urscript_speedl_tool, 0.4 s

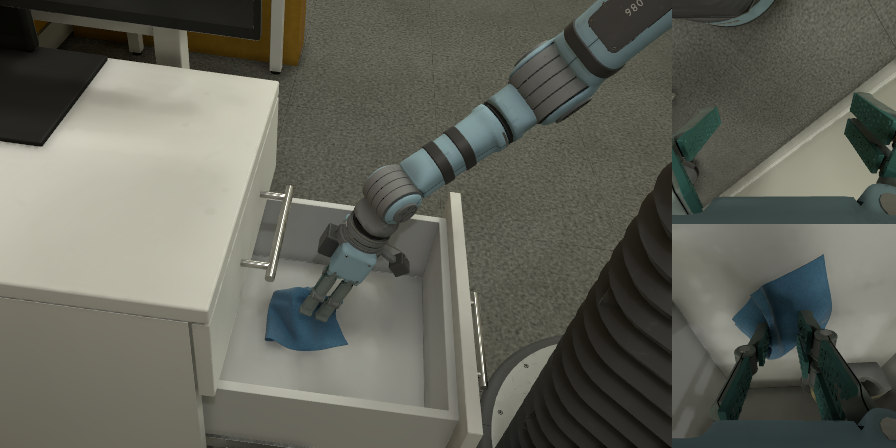R 46 720 593, -34 94 -2, -9 -5 -99, 28. L 423 533 36, 0 100 0, 64 0 -77, 120. Camera 774, 7 69 72, 99 -10 0

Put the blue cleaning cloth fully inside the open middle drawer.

speedl(in_tool([-0.003, 0.000, -0.007, 0.00, 0.00, 0.00]), a=5) # right
rq_move(148) # right
speedl(in_tool([0.000, 0.000, 0.000, 0.00, 0.00, 0.00]), a=5) # left
rq_move(0) # left
